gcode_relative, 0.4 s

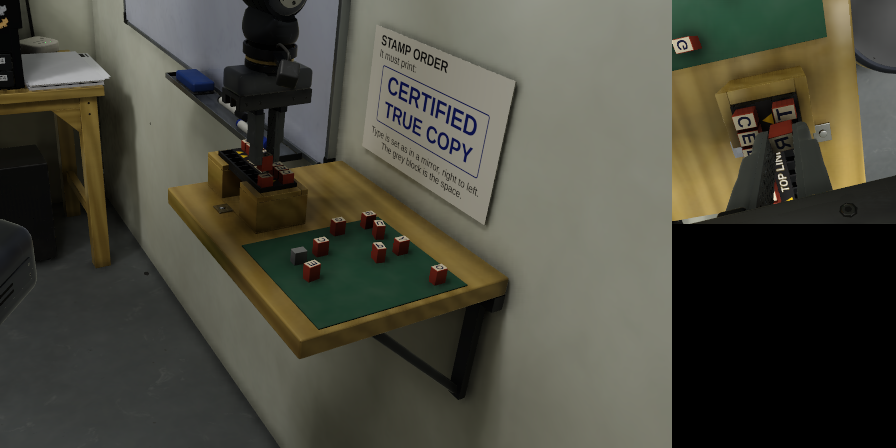R 383 -321 933, -1 1 -100, -67 75 1, 16. Base. Camera -500 -464 1304, 88 3 -47, 9 -99 9

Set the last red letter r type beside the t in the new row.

G91 G1 X2.3 Y4.1 Z-1.1 A0.2 B-0.3 C-3.7 S0.0
